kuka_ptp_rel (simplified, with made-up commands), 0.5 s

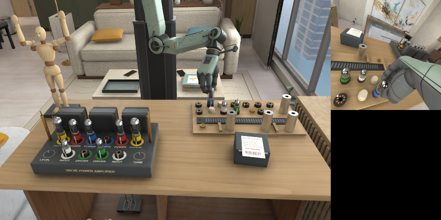R joints -63 2 108 -39 -105 89, 382 314 107, 8 12 -99, 81 -58 0, 21, tips 20 36 148, 31 75 150, 7 75 150, -13 48 73. Torso joints 740. Base. Camera 1511 185 703, -84 -7 -53, -6 100 -4

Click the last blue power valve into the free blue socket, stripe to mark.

PTP_REL {A1 -0.03, A2 2.79, A3 7.50, A4 -2.30, A5 -7.86, A6 -7.04}
GRIP(6.3)
SET_ring({ring_x 0.0, ring_y 1.4, ring_z -3.8})
